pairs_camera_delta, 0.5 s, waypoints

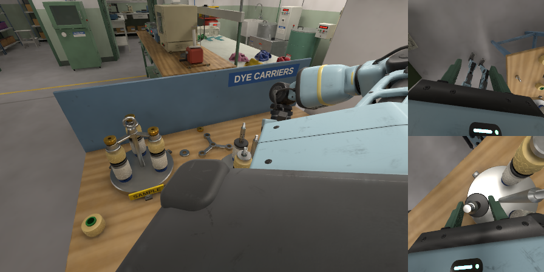R 250 65 630, -7 99 14, -99 -9 11, 54. L -386 323 10, 0 79 61, 11 -61 79, 64. Base. Head -66 38. Camera 578, 0 -79 -61

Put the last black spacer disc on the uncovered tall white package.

R: position x=+0 y=+2 z=+2 rotation rx=+0.2 ry=+0.0 rz=+0.1 grip=+15 | L: position x=+0 y=+0 z=+0 | base forward=+0 left=+0 turn_left=+0.0
